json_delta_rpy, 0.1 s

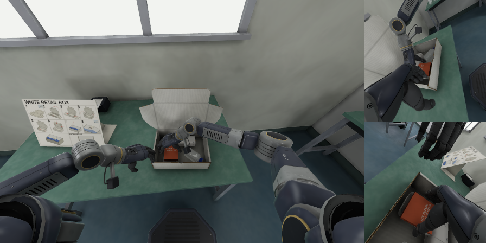R 446 67 829, 0 0 -100, -1 100 0, 96, tips 15 -9 124, 21 102 125, 4 102 125, -12 103 122, -28 100 104. L 328 171 923, 0 0 -100, -58 82 0, 62, tips 15 -8 124, 21 -85 126, 4 -85 125, -12 -85 122, -28 -87 110. Base. Head 0 48. Camera 112 1 1453, 67 0 -75, 0 -100 0

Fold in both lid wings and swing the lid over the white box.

{"left": {"position": {"x": 8.8, "y": 2.5, "z": 4.8}, "rotation": {"roll": 0.5, "pitch": -1.5, "yaw": -3.5}, "grip": 0.55, "thumb": {"thumb_x": 0.0, "thumb_y": -2.5, "thumb_z": 0.0}, "index": {"index_x": 0.0, "index_y": 2.6, "index_z": 0.0}, "middle": {"middle_x": 0.0, "middle_y": 2.5, "middle_z": 0.0}, "ring": {"ring_x": 0.0, "ring_y": 2.6, "ring_z": 0.0}, "little": {"little_x": 0.0, "little_y": 2.0, "little_z": 0.0}}}
